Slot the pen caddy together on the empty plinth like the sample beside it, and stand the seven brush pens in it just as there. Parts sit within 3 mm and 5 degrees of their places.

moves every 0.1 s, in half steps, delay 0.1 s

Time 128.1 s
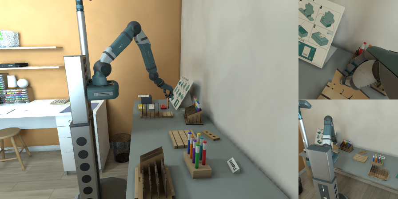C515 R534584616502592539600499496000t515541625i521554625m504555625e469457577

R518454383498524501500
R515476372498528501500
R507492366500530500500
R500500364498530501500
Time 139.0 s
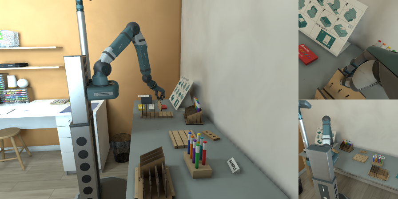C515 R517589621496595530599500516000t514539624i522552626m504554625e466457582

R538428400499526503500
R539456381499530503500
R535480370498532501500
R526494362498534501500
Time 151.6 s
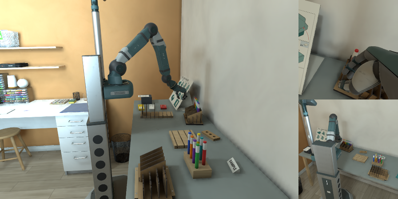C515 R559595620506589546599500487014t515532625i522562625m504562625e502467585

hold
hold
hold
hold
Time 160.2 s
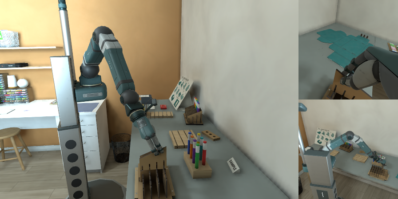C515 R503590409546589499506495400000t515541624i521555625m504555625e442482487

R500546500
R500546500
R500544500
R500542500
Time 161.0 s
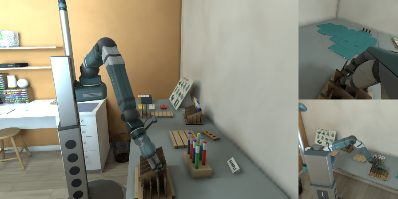C515 R503607409546589499506495400000t515541624i521555625m504555625e445493483

hold
R500500500t500507498i499495498m500497499
R500498500t499500500i500499500m500499500
Rt500498500i500502500m500502500
Rt500496500i500504500m500504500
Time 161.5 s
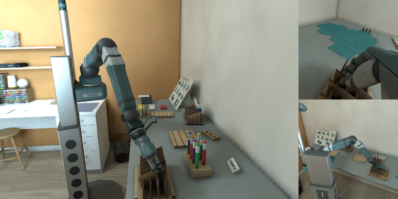C515 R503607409546589499506495400001t515539625i521556626m504556625e445493483

Ri500504500m500504500
Ri500503500
R500494500t500494500i500504500m500503500
R500468500m500503500
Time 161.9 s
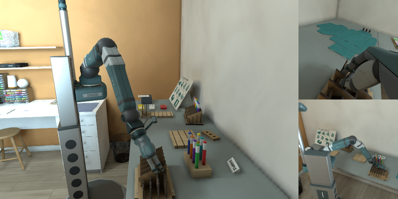C515 R503607409546589499506495400009t515535625i521560626m504560625e445493483

R501438504
R512414524500496500500
R526406549501490502500
R539430580501486502500
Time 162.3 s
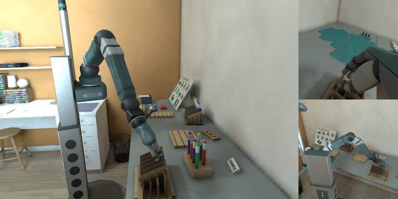C515 R506590414546589500509495401016t515531625i521562626m504562625e443479490

R548466607501482502500
R550488621501478502500
R547496626501478502500
R542500629501478502500
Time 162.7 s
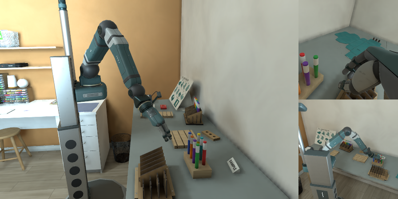C515 R515585439544589506524495403016t515531625i521562626m504562625e446470501

R536502631501478502500
R531502633501478502500
R523500635501476502500
R515500636501476502500
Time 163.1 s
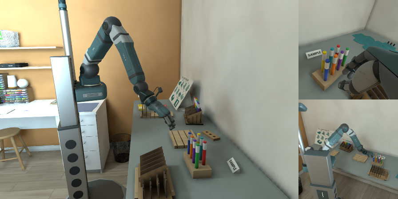C515 R521585468541590514540495409016t515531625i521562626m504562625e450464512

R508500636503476501500
R502500635501476502500
R494500636501474502500
R486502636501474502500
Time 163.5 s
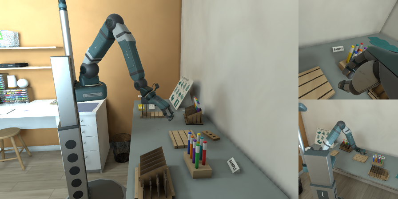C515 R520585496537591521556496417016t515531625i521562626m504562625e451459523

R479502636501474502500
R477500637501472502500
R477500637501470502500
R481500636501470502500
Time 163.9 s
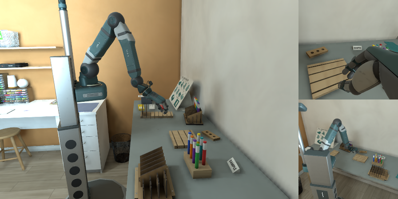C515 R514585525530591527572496431016t515531625i521562626m504562625e451456535

R484502637501468502500
R486502638501466502500
R487500640501464502500
R487500640501464502500
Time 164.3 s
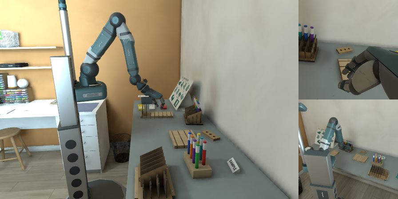C515 R510585553521592533587497451016t515531625i521562626m504562625e450454548

R486500638499462503500
R485500641499462503500
R481500640501464502500
R474500638501464502500
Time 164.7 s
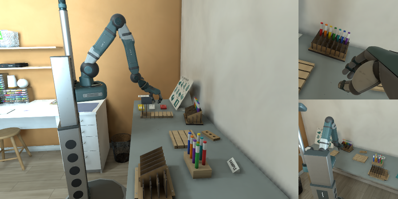C515 R506586582510592537597498477016t515531625i521562626m504562625e449454561

R469500637500464500500
R460500634498464501500
R451502632499464503500
R443514627499466503500
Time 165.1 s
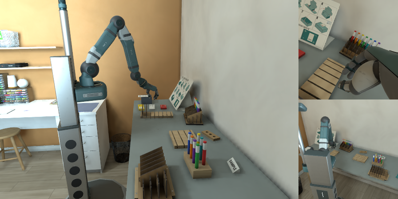C515 R498586610499593536600499504016t515531625i521562626m504562625e445454573

R443530614500468500500
R457550578500478500500
R476560543501488502500
R489540520
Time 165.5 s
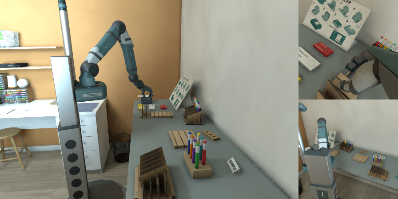C515 R489595626492594535598500521016t515531625i521562626m504562625e448462585

R496514508
hold
hold
hold
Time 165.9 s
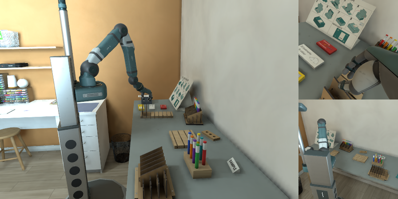C515 R488597627492593535598500521016t515531625i521562626m504562625e449463587

hold
R502526499
R504550501
R506554500
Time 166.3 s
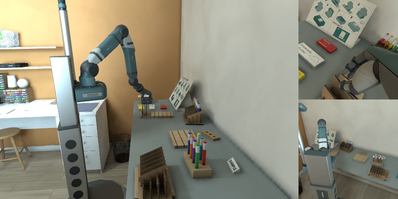C515 R488603627492593535598500521016t515531625i521562626m504562625e452468589

R502546499t500507500i500494500m501495500
R499528498
R500510500t500507500i500494500m500495500
Rt500506500i500494500m500495500
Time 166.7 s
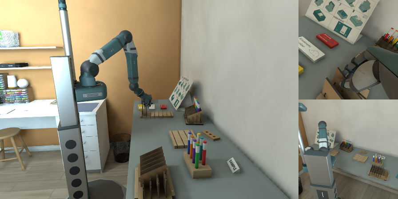C515 R489609627492593535598500521005t515537625i521557626m504558625e456474592

Rt500506500i500494500m500495500
Rt500501499i500499499m500495500
Rt501505498i500495498m500500499
Rt501510496i499493497m500500499
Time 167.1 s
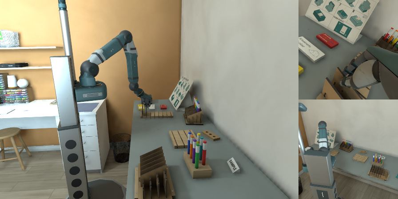C515 R489609627492593535598500521001t515538625i522556626m504553625e456474592

Rt501514496i499491497m500499499
R502494499t501514495i499490496m500498499
R501462497t501516494i499487495m500497498
R504426492500502500500t501516494
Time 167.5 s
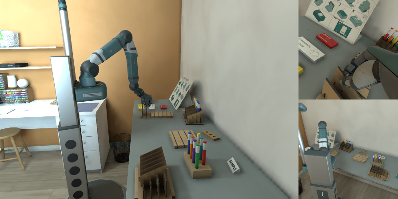C515 R489606627492593535598500521000t515540625i522555626m504553624e454471590

R513396475502506499500
R524388455500512500500m501495498
R538402427500520500500
R548426404500526500500
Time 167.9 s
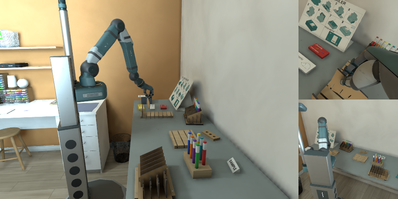C515 R494584617496593536599500511000t514540624i522554626m505555625e442453575

R549456387498530501500
R547478375498534501500
R540492366498536501500t503515495i499490496m500493497
R534498360498536501500
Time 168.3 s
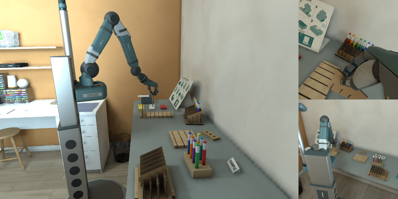C515 R504577592504593536599500487000t514540624i522554626m505555625e439448562

R528502360498536501500
R525502356498536501500
R525502356498536501500
R525502356498536501500
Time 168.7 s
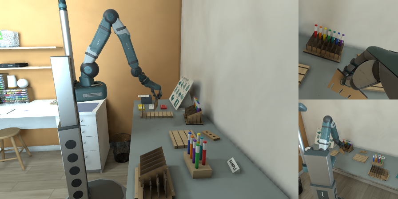C515 R509577563513593533592501462000t514540625i522554626m505554625e440448552

R524502354498536501500
R524502354498534501500
R525502356498532501500
R522502355498532501500
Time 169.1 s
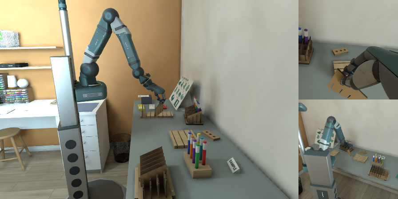C515 R515577534520594529580502440000t514540625i522554626m505554625e442449541

R522502355497530499500
R520502356498530501500
R518502356498528501500
R516502355498526501500
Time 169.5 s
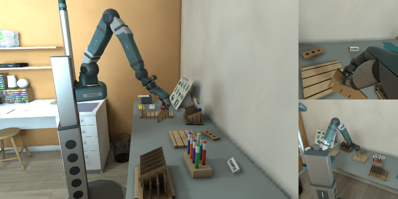C515 R520577504526594524565502424000t514540625i522554626m505554625e444453530

R513502354498526501500
R508502355500524500500
R499502356498524501500t504516494m500493496
R493502356498524501500
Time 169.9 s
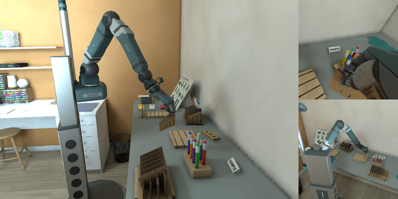C515 R523577474529594519550502413000t515540625i522554626m505554625e446458518

R485502358498522501500
R479502358498522501500
R471504360499522498500
R464504363499522498500
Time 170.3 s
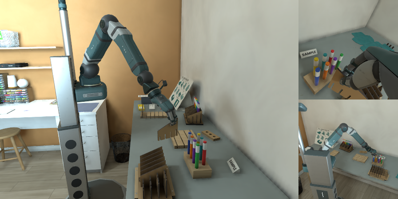C515 R519577444532594514535502406000t515540625i522554626m504554624e445465506

R458502364498520501500
R452502366498520501500
R445508370500520500500
R444516379500520500500
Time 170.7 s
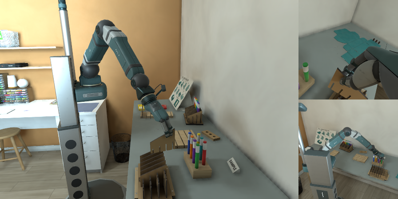C515 R510577415533594509520503402000t515540625i522554626m504554624e442474494

R456534411498514501500
R471548448498508501500
R485536478
hold
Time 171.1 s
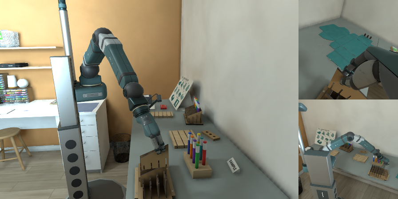C515 R504585402533594507513503401000t515540625i522554626m504554624e441482486

hold
hold
hold
hold
R500486500
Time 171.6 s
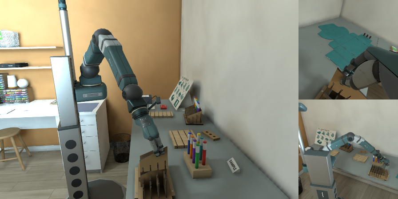C515 R503585402533594506513502401000t515540625i522554626m504554624e441483486

R500474500
R500472500
R500478500
R500488500
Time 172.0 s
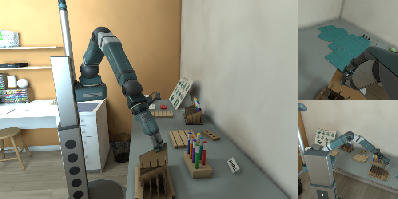C515 R503580402533594506513502401000t515540625i522554626m504554624e440480488

hold
hold
B501500500
B510500500
B525500500
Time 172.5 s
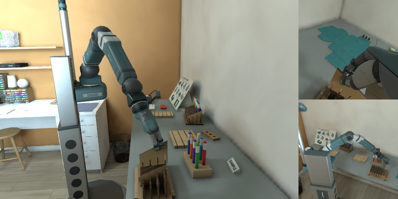C515 R504579402533594506513502401000t515540625i522554626m504554624e441479488

B539500500
B547500500
B547500500
B538500499
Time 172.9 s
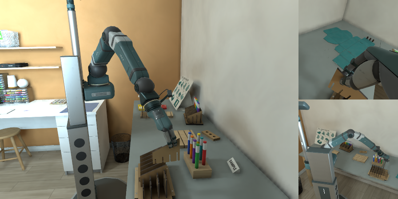C515 R520580408533594506513502401000t515540625i522554626m504554624e459479495

B522500499
hold
hold
R498498501
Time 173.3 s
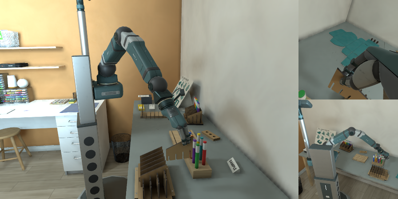C515 R527580411533594506513502401000t515540625i522554626m504554624e464479496

hold
hold
hold
hold
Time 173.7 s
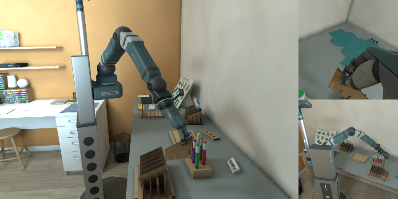C515 R527579411533594506513502401000t515540625i522554626m504554624e464479496

hold
hold
R472496490498502501500
R440494477494504502500
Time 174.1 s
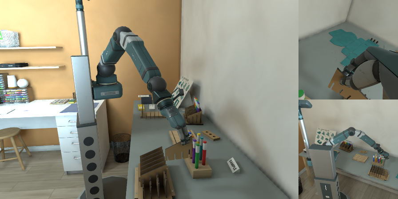C515 R527579411533594506513502401000t515540625i522554626m504554624e463479496

R410494467493508504500t503515495m500492496
R395500465493510504500
R418524473495508504500
R454546485497504503500
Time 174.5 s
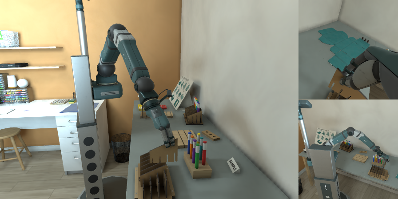C515 R508579403531595499507497400000t515540625i522554626m504553624e456477494

R479538492
hold
hold
hold
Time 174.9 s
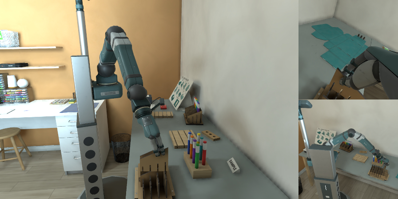C515 R504585402530595498506496400000t515539625i522554626m504553624e455479492

hold
R500500500
R500508500
R504524499503498503500
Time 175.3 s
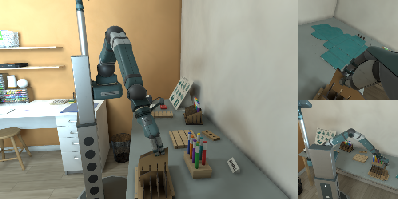C515 R504585402530595498506496400000t515539625i522554626m504553624e455479492

R506538498504496505500
R502544499
R500544500500500500500
R500542500
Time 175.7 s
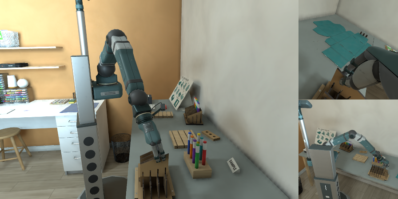C515 R504594402528596501508498400000t515539625i522554626m504553624e457486489

R500544500
R500544500
R498542501
R498536501
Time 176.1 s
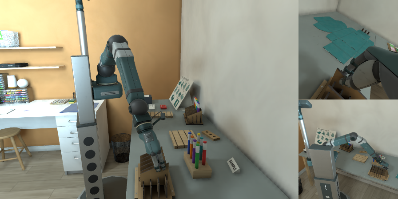C515 R504603402528596501508498400000t515539625i522554626m504553624e458492486

R500526500
R500512500
hold
hold
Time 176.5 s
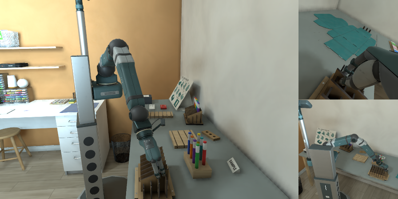C515 R504608402528596500508498400000t515539625i522553626m504553624e459495485

R500500500t501508497i499496498m501497498
R501498502t500499500i500499500m500499500
Rt500498500i500502500m500502500
R500498500t500496500i500504500m499504500
Rt500496500i500505500m500504500
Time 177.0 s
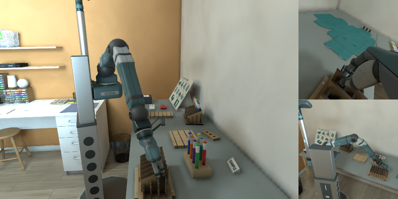C515 R504608402528596500508498400002t515537625i522555626m504555625e459494485

Rm500503500
R500496500t500495500i500504500m500502500
R500472500i500505499m500503500
R501442504i500503500m500503501
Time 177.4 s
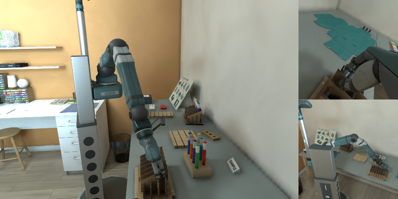C515 R504607402528596501508498400011t515533625i522560626m503559624e458493486

R513412521500498500500t501499499
R528402544500494500500i499500500m501502500
R546428576500488500500
R560464601501486497500m500501500
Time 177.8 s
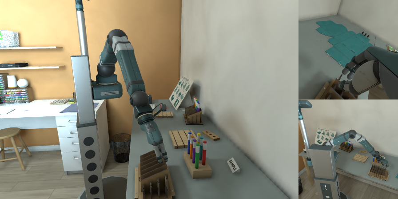C515 R508588409529596501511498401015t515531624i521562625m504562625e458477495

R565488616501484497500
R563498623501482497500t500501500
R555500625501482497500
R550500629501482497500
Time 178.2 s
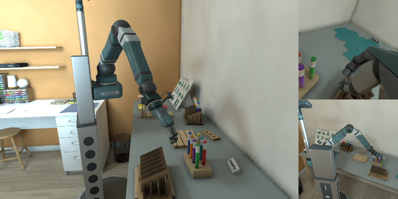C515 R521586434530595505523498403016t515531624i521562625m504562625e464468506

R543502631501482497500
R537502633503482497500
R529500635503482497500
R523500635503480497500
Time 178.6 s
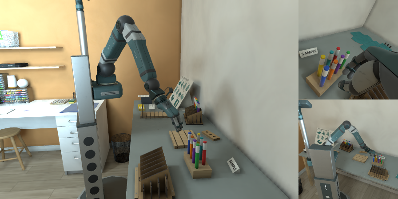C515 R529586462531594510536498407015t515532624i521562625m504562625e467462517

R515502638501480497500
R510502639503480497500
R510500639504478499500
R513500638503476497500
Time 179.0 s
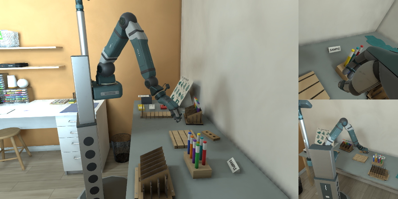C515 R531586491531594516550498413015t515532624i521562625m504562625e469457528

R519502636503474497500
R528502638505472496500
R536502637505472496500
R540500636505472496500
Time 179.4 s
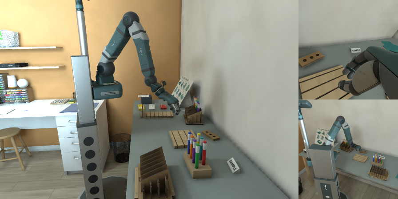C515 R535586520529593523566498425015t515532624i521562625m504562625e473455540

R542500636506472498500
R544500635506470498500
R542502636506472498500
R538502637506472498500
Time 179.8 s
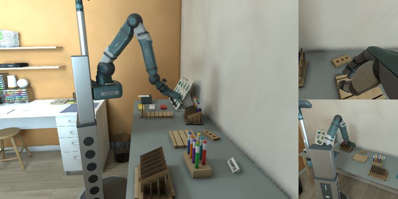C515 R543586549525591532580499441015t515532624i521562625m504562625e477456552

R530500639505472496500
R522500640505472496500
R513512638506474498500
R507528630506476500500
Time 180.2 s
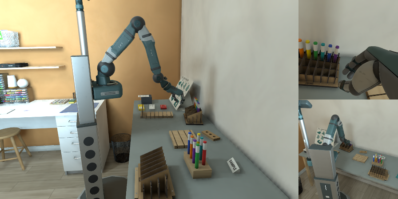C515 R549586577519590539591499458015t515532624i521562625m504562625e481459565

R504548595504482499500
R500562554502490499500
R499546523
R500516508
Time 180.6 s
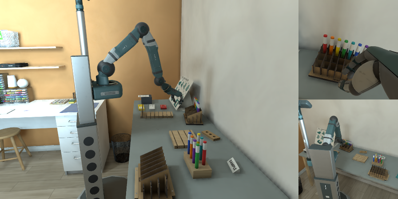C515 R549597594514589543595500468015t515532624i521562625m504562625e488467572

hold
hold
hold
B495500507
